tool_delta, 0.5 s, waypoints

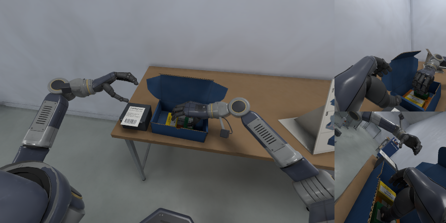R 65 450 382, -41 88 24, -88 -45 15, 63, tips 14 9 121, 21 87 125, 4 87 126, -13 87 121, -28 89 109. L -150 318 429, 83 55 -9, -48 62 -63, 64, tips 15 -7 124, 21 -86 125, 4 -87 126, -13 -87 122, -27 -89 109. Base. Head 13 45. Camera 1308, 0 71 70, 100 0 0

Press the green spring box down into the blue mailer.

R502497508499501500512t503488500i500500500m500500500r500500500l500500500 L461491497491514502499t500500500i500500501m500500500r500500500l500500500 E499500
